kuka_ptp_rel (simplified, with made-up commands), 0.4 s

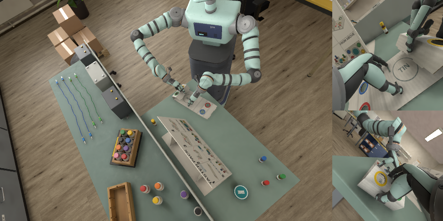R joints 86 65 -89 105 -38 14 115, 517 -59 38, 11 42 -90, 32 84 43, 35, tips 13 8 104, 13 75 105, 5 36 62. L joints 61 37 -45 102 68 -86 76, 555 38 13, -5 -21 -98, -96 29 -1, 47, tips 16 1 104, 13 -81 105, 5 -36 62. Torso joints 191. Base. Camera 1099 309 1092, -34 -34 -88, -40 90 -19

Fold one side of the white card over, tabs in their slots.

R: PTP_REL {A1 34.29, A2 -19.30, A3 -34.70, A4 -6.96, A5 -1.81, A6 6.64, A7 21.60}
R: GRIP(16.0)
R: SET_thumb({thumb_x 0.4, thumb_y 3.7, thumb_z 0.0})
R: SET_index({index_x -0.1, index_y -2.4, index_z -0.1})
R: SET_middle({middle_x 0.0, middle_y 0.1, middle_z -2.7})
L: PTP_REL {A1 0.04, A2 -0.03, A3 -0.03, A4 0.12, A5 -0.01, A6 -0.16, A7 0.17}
L: GRIP(48.0)
L: SET_index({index_x 0.4, index_y 1.3, index_z 0.2})
